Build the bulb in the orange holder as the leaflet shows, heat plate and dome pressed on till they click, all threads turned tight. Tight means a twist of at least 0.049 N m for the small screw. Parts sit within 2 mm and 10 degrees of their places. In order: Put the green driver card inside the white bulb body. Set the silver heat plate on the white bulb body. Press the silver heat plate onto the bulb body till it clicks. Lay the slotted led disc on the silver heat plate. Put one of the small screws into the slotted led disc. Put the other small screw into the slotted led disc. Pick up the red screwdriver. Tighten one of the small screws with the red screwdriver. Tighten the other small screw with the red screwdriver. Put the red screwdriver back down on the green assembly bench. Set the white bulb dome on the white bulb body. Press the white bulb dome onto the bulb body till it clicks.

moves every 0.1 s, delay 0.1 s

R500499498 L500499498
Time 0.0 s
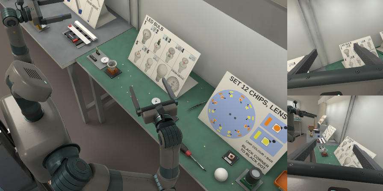C552 R501724438471507595595495529128e517802358 L403713552591507541540505409128e332792523

hold
R499500498
R499500499e495501499 Le502501497
Re493501498
Re491500497 L499499499e504501492
R500500498e490500495 Le504502491
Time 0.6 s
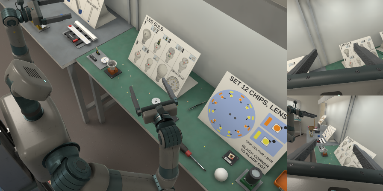C552 R501724438471507595595495529128e516802358 L403713552591507541540505409128e332792523

Re488499495 Le505501490
Re486499494 Le506501488
Re484498494 Le507500486
Re482497492 L500500498e507500484
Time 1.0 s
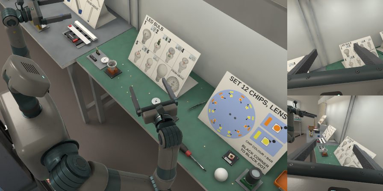C552 R501724438471507595595495529128e512802356 L403713552591507541540505409128e334792519

Re481496492 Le508500482
Re480495491 Le508499481
Re478494491 Le509498480
Re477493491 Le509497478
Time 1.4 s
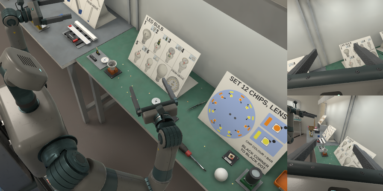C552 R501724438471507595595495529128e506800353 L403713552591507540540505409128e336792514

Re476492490 Le509496477
Re476491490 Le509496477
Re477490490 Le509495477
Re477490490 Le509494477
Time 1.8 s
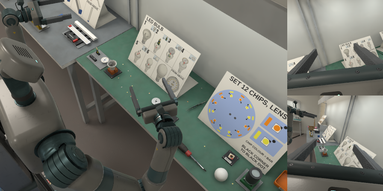C552 R501724438471507595595495529128e498797350 L403713552591507540540505409128e340791506

Re477489491 Le509493477
Re478488491 Le509492477
Re478487491 Le509491477
Re478486491 L499498498e509490477
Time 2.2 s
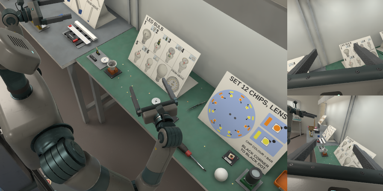C552 R501724438471507595595495529128e490794346 L403713552591507541540505409128e343788498

Re478485492 Le509489476
Re479485492 Le509489477
Re481486493 Le508490479
Re484487494 Le507490482
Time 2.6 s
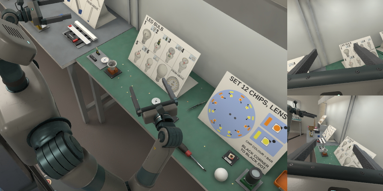C552 R501724438471507595595495529128e482789343 L403713552591507541540505409128e346785489

Re487489495 Le505491485
Re490490496 L500498499e505492488
R499498499 Le504493491
hold
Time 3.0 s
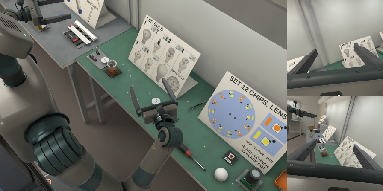C552 R501724438471507595595495529128e477785341 L403713552591507541540505409128e348782483

Re496495499 Le502496495
hold
hold
hold
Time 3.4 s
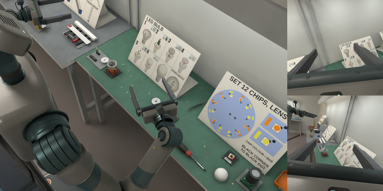C552 R501724438471507595595495529128e475783341 L403713552591507541540505409128e349780481

hold
B500504501
B500513505
B501526511
B501539516
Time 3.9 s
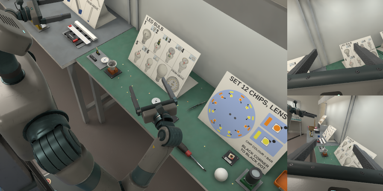C552 R500724439470507595595495530128e474783343 L402712553591507541541506409128e347780483

B501549519
B501557522
B501561524
B500563525
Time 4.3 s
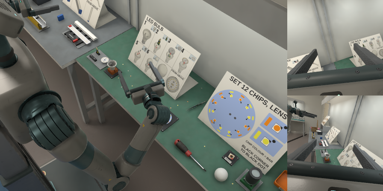C552 R486724464465507593593495535128e466783365 L381713572588507546546505411128e331780498

B500561524
B500556522
B501549520
R502499496 B501540516
